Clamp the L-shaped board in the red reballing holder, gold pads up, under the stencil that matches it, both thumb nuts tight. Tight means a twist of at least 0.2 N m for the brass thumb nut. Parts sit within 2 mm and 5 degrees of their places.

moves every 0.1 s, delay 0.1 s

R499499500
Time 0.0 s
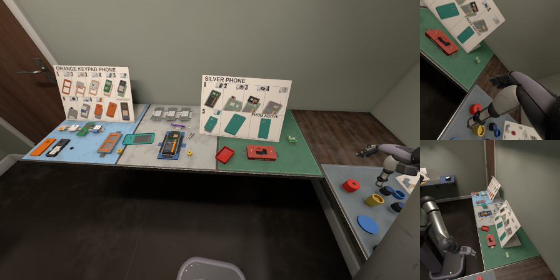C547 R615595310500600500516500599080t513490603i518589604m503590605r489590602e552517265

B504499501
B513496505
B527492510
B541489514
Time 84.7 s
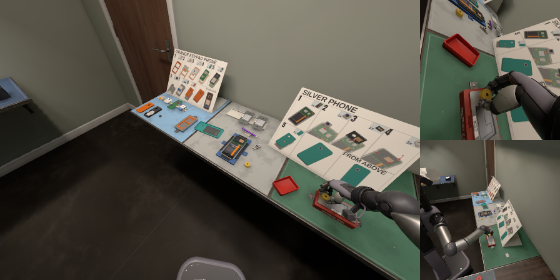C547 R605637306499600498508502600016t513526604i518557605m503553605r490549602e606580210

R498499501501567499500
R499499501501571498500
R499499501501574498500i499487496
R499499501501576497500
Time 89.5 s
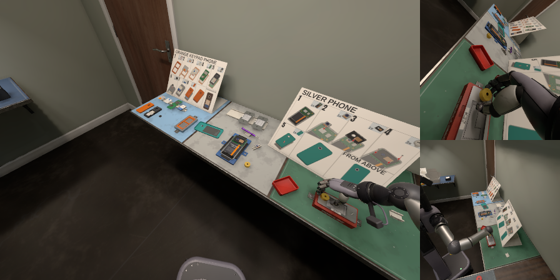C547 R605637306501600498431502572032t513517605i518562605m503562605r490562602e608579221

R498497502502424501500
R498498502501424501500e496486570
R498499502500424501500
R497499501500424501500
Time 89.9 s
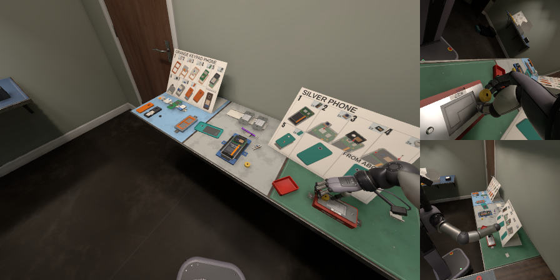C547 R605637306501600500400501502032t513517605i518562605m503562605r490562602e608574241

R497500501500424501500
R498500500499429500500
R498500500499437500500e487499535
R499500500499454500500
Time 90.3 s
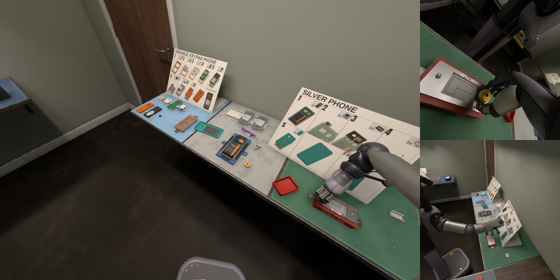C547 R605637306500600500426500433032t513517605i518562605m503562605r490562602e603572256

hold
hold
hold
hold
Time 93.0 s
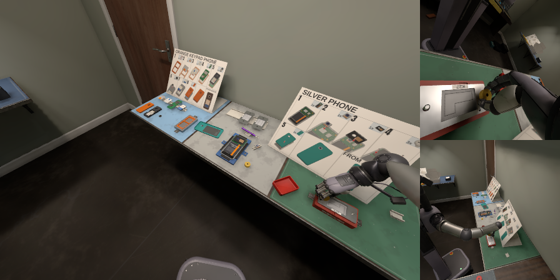C547 R605637306501600500401501513017t513525604i518556605m503554605r490549602e609575236

R499499500501576501500t502516495
R499499500501575501500i500488497e494517439
R499499500501573500500
R499499500502570500500
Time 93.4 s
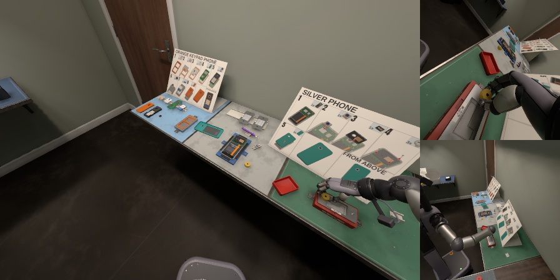C547 R605638306501600499439501580017t513526604i518556605m503554605r490549602e608580217

R499499500502567500500
R499499500502564500500
R499499501502563500500e498503495
R499499501502565499500
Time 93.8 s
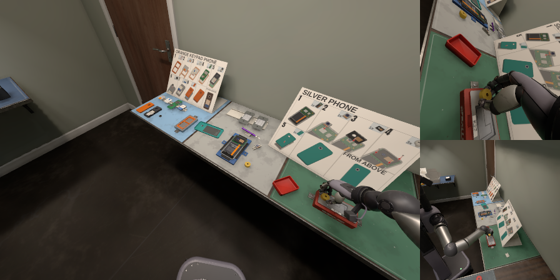C547 R605637306500600498505502600017t513526604i518556605m503554605r490549602e606581210

R499499501501569499500
R500499501501573499500
R500499502501575498500
R500499501501576498500
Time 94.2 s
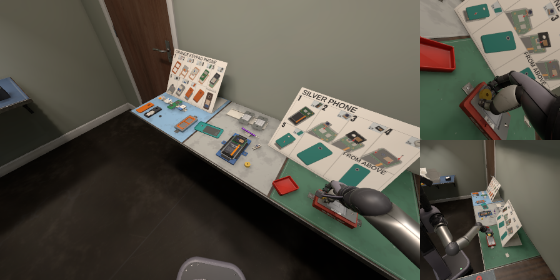C547 R604638306498600499568502573017t513525604i518556605m503554605r490549602e608580219

R500499501500576497500
R500499501500574498500
R500499501499567498500
R500499501499554498500
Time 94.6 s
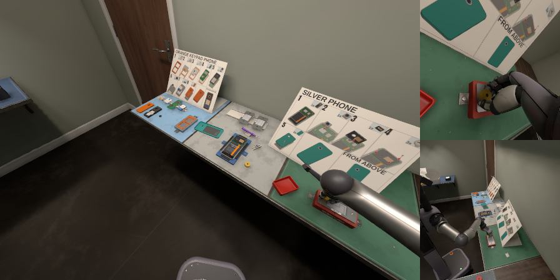C547 R605638306498600501600502504017t512524604i518555605m503553605r490549602e608574239

R500499500499535498500
Rt504518494i499490497m501496499
R500499500499508499500
hold
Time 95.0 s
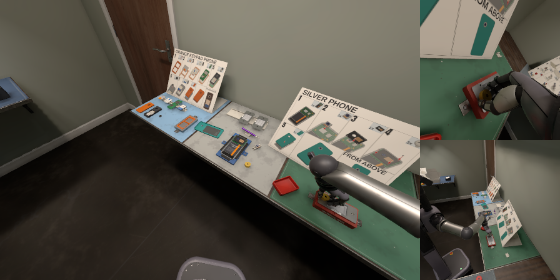C547 R605638306500600501594500467017t512524604i518555605m503553605r490549602e607573246

R500499500
hold
Rt502511497i499494498m500497499
Rt500502500i500499500m500499500
Rt500499500i500501500m500501500r500501500
Rt500498500i500503500m500503500r500503500
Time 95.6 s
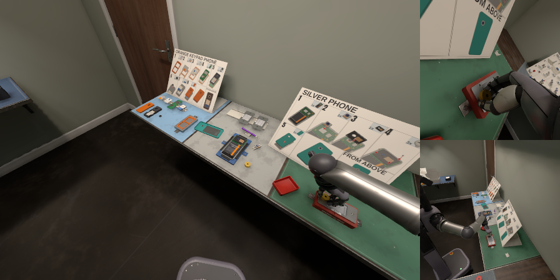C547 R605637306500600500594500465019t512523605i518555605m503554606r490549602e607572247

Rt500497500i500504500m500504500r500505500
Rt501495500i500506500m500507500r500509500
Rt501495500i500504500r500509500
Rr500508500
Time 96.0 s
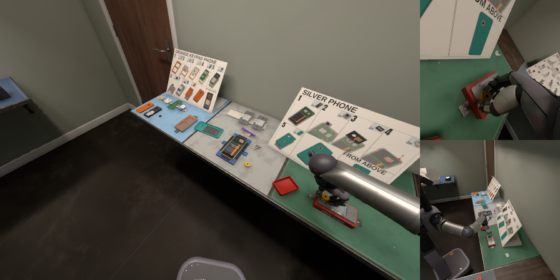C547 R605638306500600500594500465030t512518605i518561605m503560605r490558602e607572247

Rt500499500
hold
R499499500500495500500
R499499500500482500500
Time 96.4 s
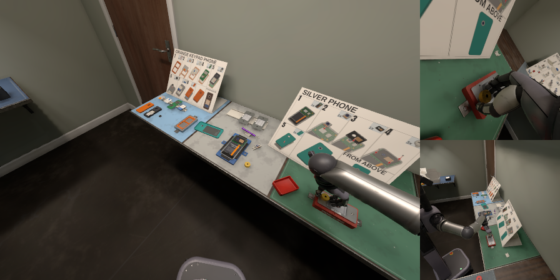C547 R605637306500600500594500466032t513517605i518561605m503562606r490562602e607572246

R499498500500465500500
R500498499500448500500
R499498499500436500500
R499498499500429500500
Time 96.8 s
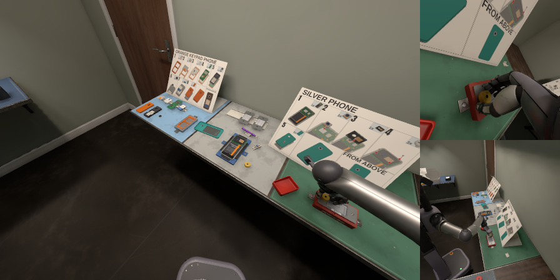C547 R605637306499600500600501509032t513517605i518561605m503562606r490562602e609574236

R499497499500425499500
R499497499500424499500e492523433
R500497499501425499500
R500498499502428499500
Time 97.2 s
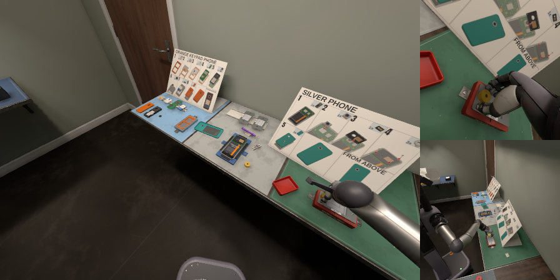C547 R604637306499600498565502576032t513517605i518561605m503562606r490562602e607581216

R501497500502431500500
R501497501503434500500
R502497502502436500500
R502498502502435500500
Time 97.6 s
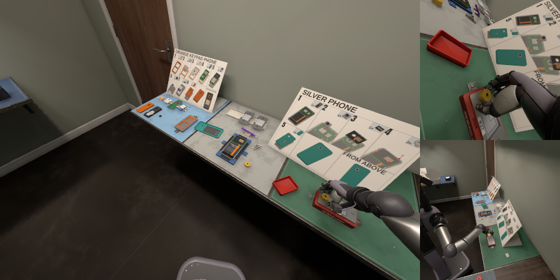C547 R604637306500600498499502600032t513517605i518561605m503562606r490562602e606583210

R501498502502432500500
R500498502502429501500
R499497503502426501500
R498497503502425501500
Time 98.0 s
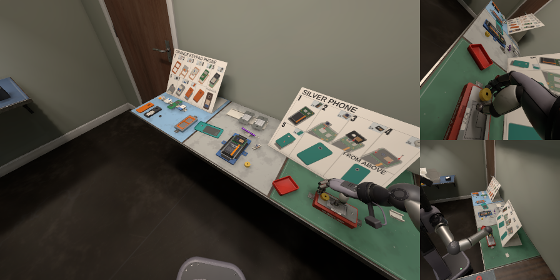C547 R605637306501600498434502575032t513517605i518561605m503562606r490562602e608580220

R498497503502424501500
R498498502501424501500
R498499502500424501500
R497500501500424501500
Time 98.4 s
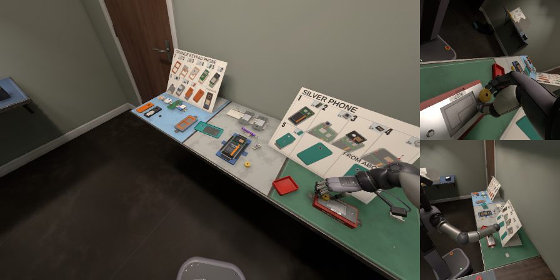C547 R605637306501600500400501506032t513517605i518561605m503562606r490562602e608573240

R497500501500424501500e484493560
R498500500499428501500
R498500500499435500500
R499500500499450500500
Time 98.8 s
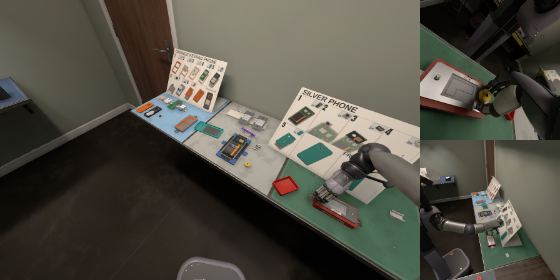C547 R605637306500600500424500436032t513517605i518561605m503562606r490562602e603571256

R499500500499469500500
hold
R499499500500494500500
hold
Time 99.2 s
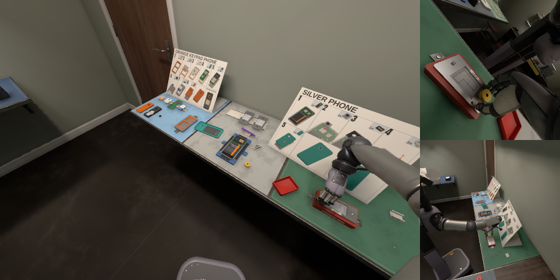C547 R605637306500600499443499418032t513517605i518561605m503562606r490562602e602570260

hold
hold
Rt500506500i500495500m500494500r500495500
hold
Rt500506500i500495500r500495500
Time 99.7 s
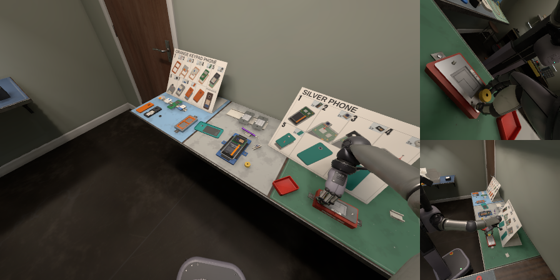C547 R605637307499600500444499417027t513519605i518559605m503559606r490560602e602570260

Rt500505500m500494500r500495500
Rt500505500i499500500m500494500r500495500
Rt500502499i500498499m500499499r500494500
Rt501509497i500494498m500498498
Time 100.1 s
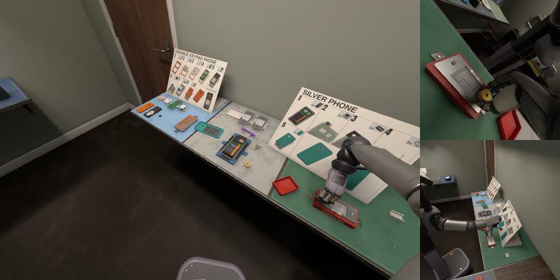C547 R605637307499600500444499417020t513523605i518558606m503555606r490554602e602570260

Rt501513496i500491498m500497498
R499499499500508500500m500496498
R499499499500521500500m500495499
R499499499500539499500m501495498r500499500e508505481
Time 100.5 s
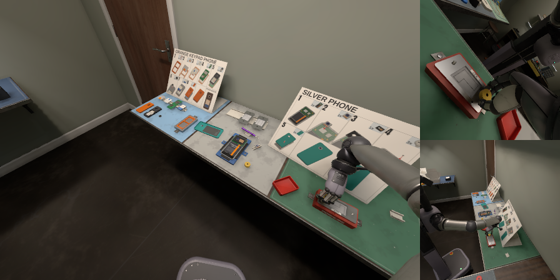C547 R605637306499600500441499419018t513525604i518556605m503555605r490551602e602571259

R500499499500555499500
R500499499500566500500
R500499499500572500500
R500499499500575501500t502513496i499492498
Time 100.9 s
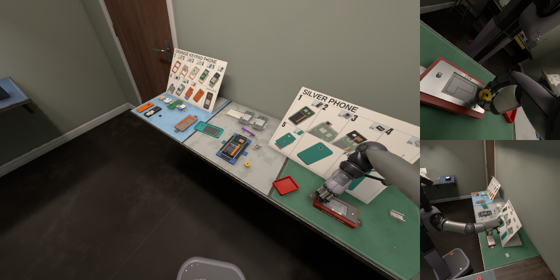C547 R605637306501600500408500461018t512525604i518556605m504555605r490550602e606572249

R500499500500576500500t502515495i499491497m500494498
R500499500501576501500t503517494i499489497
R499499500501576501500m500493498e501523428
R499499500502576501500t502516495
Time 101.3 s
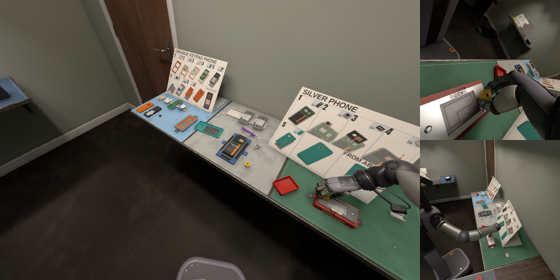C547 R605637306501600499407501538017t512526604i518556605m503555605r490550602e609576229

R499499500502575500500t502515495e492521438
R499499500502572500500
R499499500502569500500
R499499501502566500500
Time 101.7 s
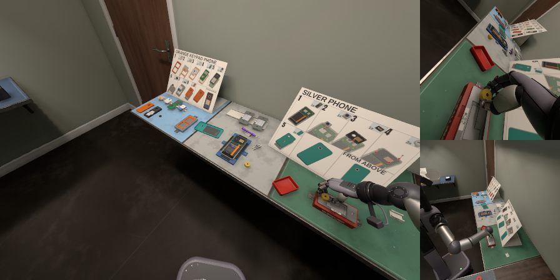C547 R605638306500600499460501592017t513526604i519556605m503555605r490550602e607582213

R499499501502565500500
R499499501502565500500e499504499
R499499501501568500500
R500499501501572499500
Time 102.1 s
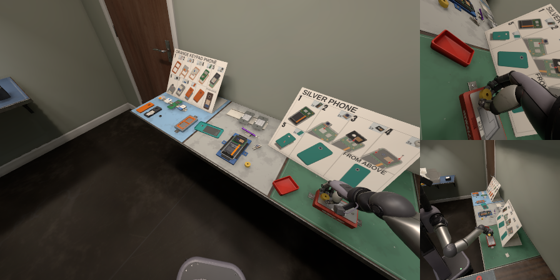C547 R605638306500600499526501596017t513526604i519556605m503555605r490550602e606583210

R500499501501575499500
R500499501501576498500
R500499501501576498500
R500499501501576498500
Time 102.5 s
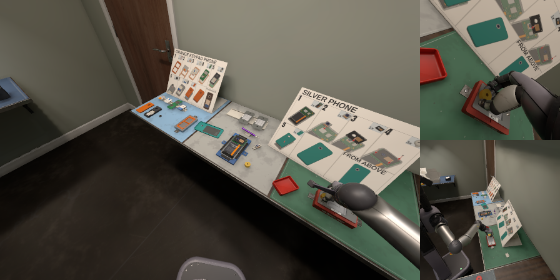C547 R604638306498600499586502552017t513525604i519556605m503554605r490550602e609578226

R500499501500571498500
R500499501500563498500
R499499500499546498500
R499499500500528499500
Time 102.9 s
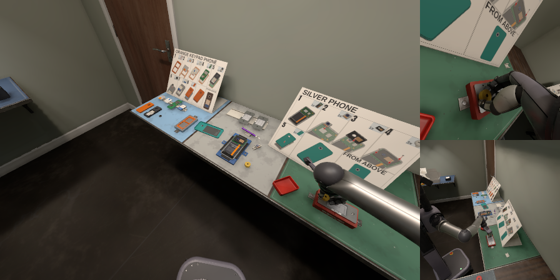C547 R605638306500600500598500482017t512524604i518555605m503553605r490550602e607571244

Rt503518494i499491497m501496498
hold
hold
hold
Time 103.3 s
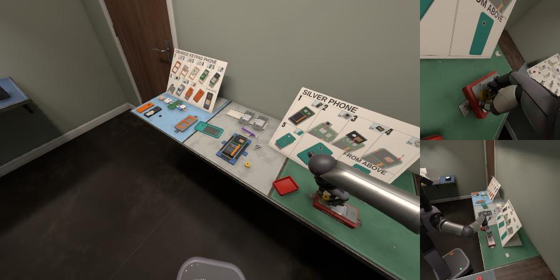C547 R604638306500600500594500466017t512524604i518555605m504554605r490550602e607571247

Rt503516495i499492497
Rt502507498i499496499m500498499
Rt500499500i500501500m500501500
Rt500498500i500502500m500502500r500502500
Rt500497500i500503500m500503500r500504500
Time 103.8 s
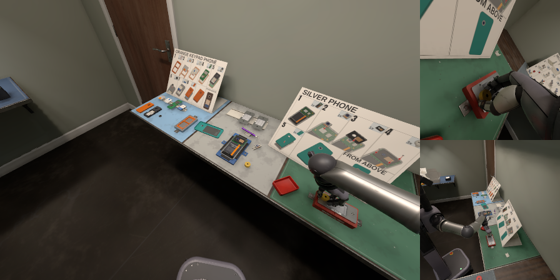C547 R604638306500600500594500465021t512522604i519556605m503556605r490550602e606571247

Rt500497500i500504500m500504500r500505500
Rt501495500i500505500m500505500r500511500
R499499500i500503500
hold
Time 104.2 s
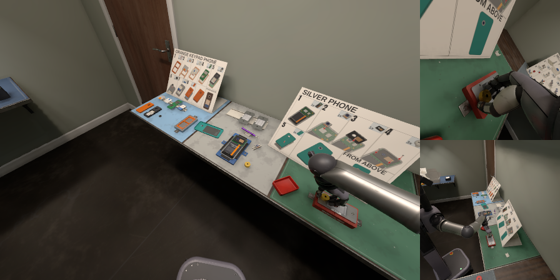C547 R604638306500600500594500465030t512518604i519561605m503560605r490560602e606571247

Ri499500500m500501500
hold
R499499500500490500500
R500498500500476500500
R500498499500458500500
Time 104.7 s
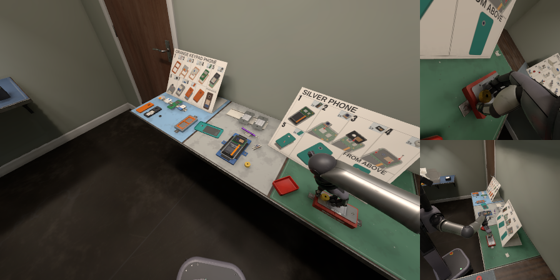C547 R604637306500600500595500469032t512517604i518561605m503561605r490562602e607571245

R500498499500443500500
R499498499500432500500
R499498499500427499500
R498497499500425499500e495529428
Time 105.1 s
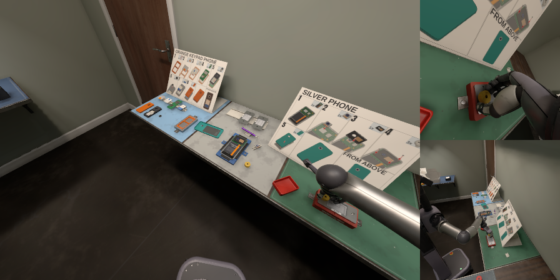C547 R605637306499600500597501525032t512517604i518561605m503561605r490562602e609577228

R499498499501424499500
R500497499501426499500
R501497500502429499500
R502497501502432499500
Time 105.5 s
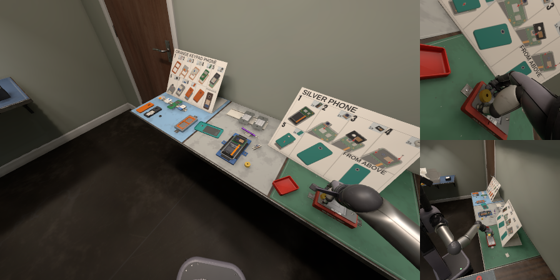C547 R604637306499600498550502586032t512517604i518561605m503561605r490562602e606583212

R502498501502434500500
R502498502502434500500
R501498502502432501500
R500498502502430501500
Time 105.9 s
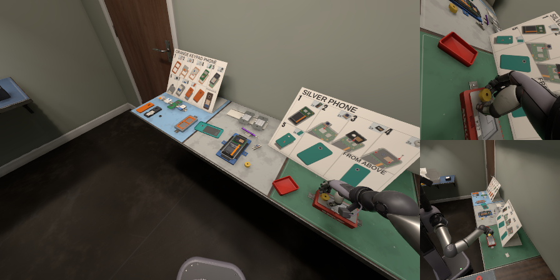C547 R605637306500600498484502599032t512517604i518561605m503561605r490562602e606583212

R499497502502427501500
R498497502502425501500
R498497503502424501500
R498498503502424501500
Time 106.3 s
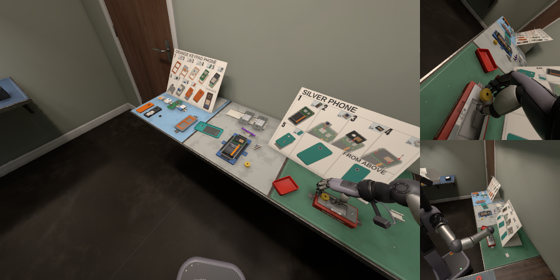C547 R605637306501600498421502561032t512517604i518561605m503561605r490562602e609577227

R498498502501424502500
R498499502500424501500
R498499501500424501500
R498500501500425501500
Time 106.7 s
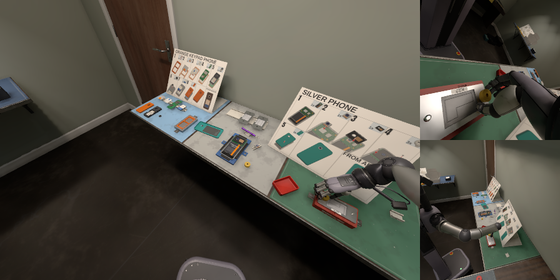C547 R605637306500600500401500486032t512517604i518561605m503561605r490562602e606571248

R498500501500431501500
R498500500499441500500
R498500500499460500500
hold
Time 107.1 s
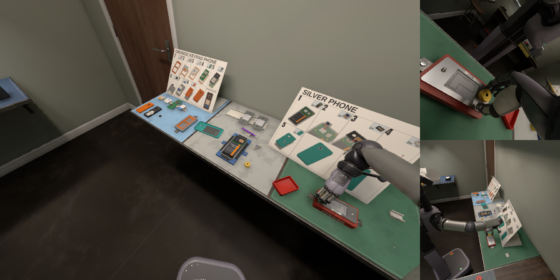C547 R605637306500600500433500425032t512517604i518561605m503561605r490562602e602569259

hold
R499499499
hold
hold
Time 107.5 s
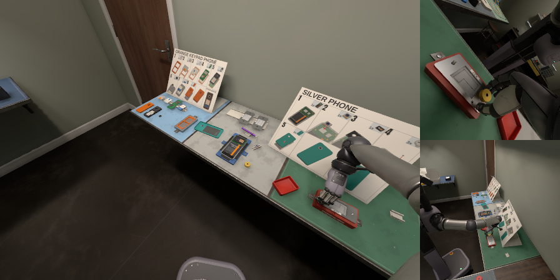C547 R605637306500600500444499417032t512517604i518561605m503561605r490562602e601569261

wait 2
Rt500505500i500496500m500495500r500495500
hold
Ri500496500m500495500r500495500
Rt500504500i500496500m500495500r500495500
